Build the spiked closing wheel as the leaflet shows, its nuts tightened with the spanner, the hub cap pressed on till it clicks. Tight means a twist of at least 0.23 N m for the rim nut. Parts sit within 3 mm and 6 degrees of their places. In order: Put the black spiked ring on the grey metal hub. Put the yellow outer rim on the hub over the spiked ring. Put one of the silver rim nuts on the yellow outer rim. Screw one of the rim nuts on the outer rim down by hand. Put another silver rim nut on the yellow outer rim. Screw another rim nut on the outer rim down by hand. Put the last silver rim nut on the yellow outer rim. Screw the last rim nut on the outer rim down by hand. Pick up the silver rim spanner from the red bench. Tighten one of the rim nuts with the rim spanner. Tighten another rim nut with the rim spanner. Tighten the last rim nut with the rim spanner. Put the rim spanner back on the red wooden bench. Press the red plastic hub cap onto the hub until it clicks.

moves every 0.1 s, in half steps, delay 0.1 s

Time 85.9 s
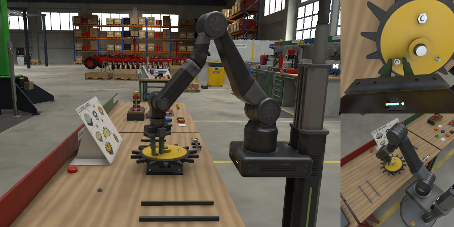C511 R487605556500600500577500564028e540470555

R502500500500412500500
R500498500500434500500
R502498500500464500500
R502498500500488502500
hold
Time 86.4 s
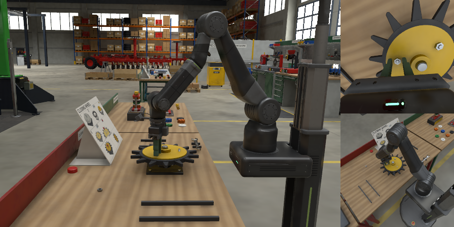C511 R487605556500600500525500597028e540470554

R502498500500500500472
hold
R502500500
hold
hold
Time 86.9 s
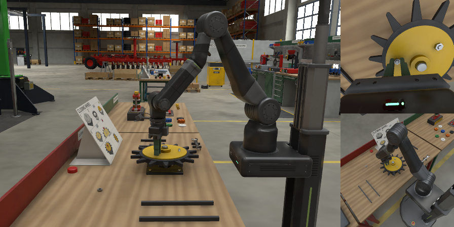C511 R487605556500600501525499597016e540470554

hold
R502498500498508500500
R502498500498546500500
R502498500498588500500
R502498500498606502500
R502498500500610502500
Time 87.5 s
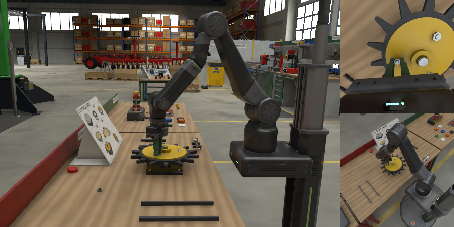C511 R487605556500600500556499583016e540470554

R502498500498610500500
R502498500498610500500
R502498500500610500500
R502498500500610500500
R502498500498608502500
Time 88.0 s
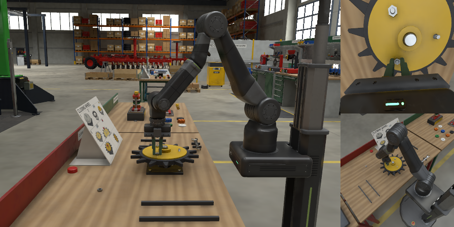C511 R487605556500600500600500493016e540470554

R504498501498608502500
R504498501500610500500
R504498501500610500500
R504498501498610500500
R504498501498610500500
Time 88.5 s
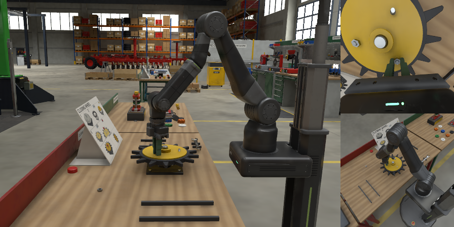C511 R487605556500600500544500410016e540470554

R504498499498610500500
R504498499498610500500
R504498499498610500500
R504498499498608502500
R504498499498608502500
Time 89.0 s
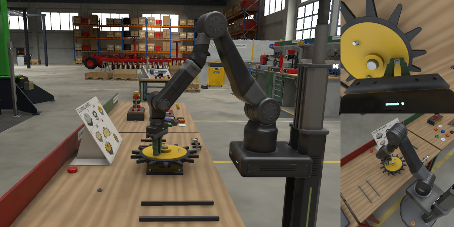C511 R487605556500600501444501417016e540470554

R504498499498610500500
R504498499498610500500
R502498498498610502500
R502498498498610502500
R502496498498606502500
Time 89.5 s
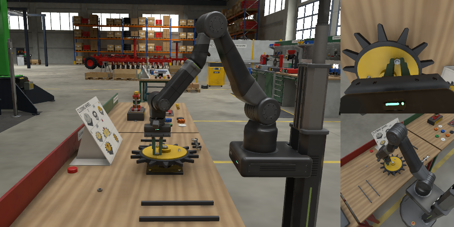C511 R487605556500600501400500506016e540470554

R502496498498588502500
R502496498498566502512
R502496498498536502500
R502496498500512502500
hold
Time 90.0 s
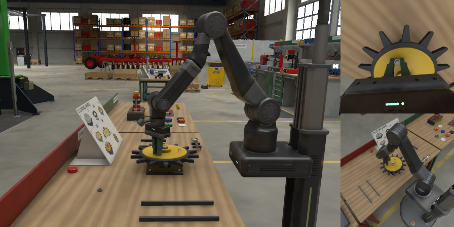C511 R487605556500600500428500570016e540470554

hold
hold
hold
hold
R502500500500454500500
R502500500500408500500
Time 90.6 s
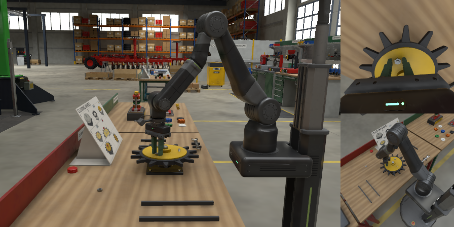C511 R487605556500600500429500570028e540470554

R502498500500392500500
R502498500500390500500
R502498500500390500500
R502498500500390500500
R502498502502390500500
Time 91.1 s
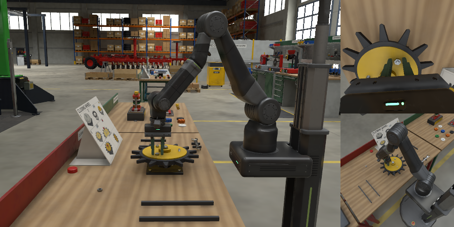C511 R487605556500600500402500481028e540470554

R500500502502390500500
R502500500500390500500
R502498500500390500500
R502498500502392500500
R502498500502392500500
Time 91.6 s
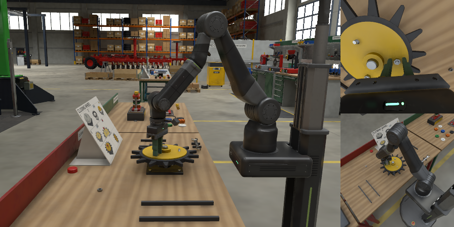C511 R487605556500600500467500406028e540470555

R502500500500390500500
R502498500500390500500
R502498500502390500500
R502498500502390500500
R502500500500390500500
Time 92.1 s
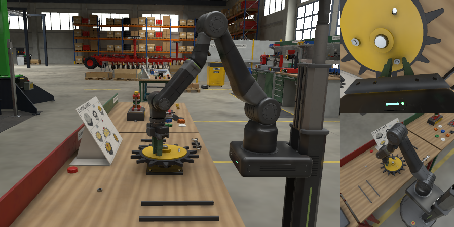C511 R487605556500600500565500424028e540470554

R502500502500390500500
R502498502502392500500
R502498500502392500500
R502498498500390500500
R502498500500390500500
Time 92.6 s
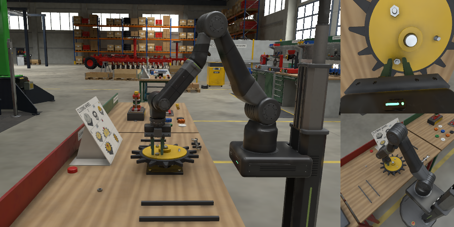C511 R487605556500600500599500517028e540470554

R502498502500390500500
R502498500500394500500
R502500500500412500500
R502500500500434500500
R502498500500464502500
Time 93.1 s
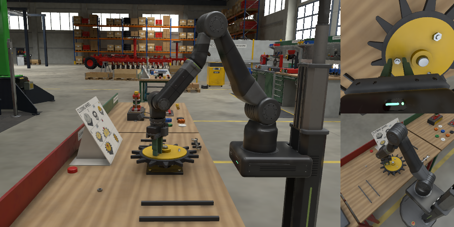C511 R487605556501600500541500591028e540470554

R502498500500488502500
hold
R502500500500500500472
hold
R502498500
hold
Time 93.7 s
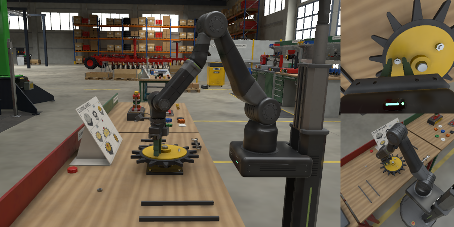C511 R487605556500600500525500597028e540470554

hold
R500498500
R500498500500508500500
R500498500500544500500
R500498500500584500500
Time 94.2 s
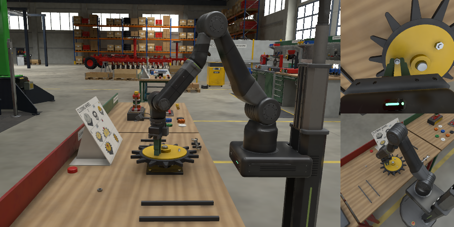C511 R487605556500600500532500595016e540470555

R500498500500602500500
R502498500500606500500
R502498500500606500500
R502498500500604502500
R502498500500604502500
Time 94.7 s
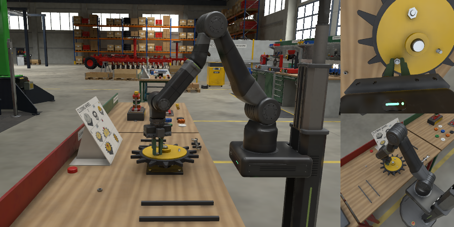C511 R487605556500600500596500528016e540470554

R502498500498606500500
R504498501498606500500
R504498501498604500500
R504498501500604500500
R504498501500606500500
